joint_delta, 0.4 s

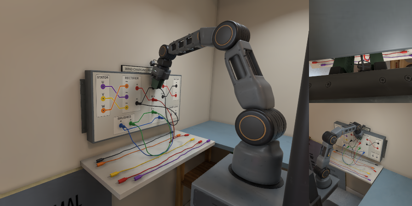R joints 10 17 82 4 58 -12, 592 -78 336, 39 -1 -92, 1 -100 1, 27. Torso joints 503. Base. Camera -62 615 378, 69 -71 -15, -72 -70 3

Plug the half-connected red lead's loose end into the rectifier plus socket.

R523459507488533531497 B500500500
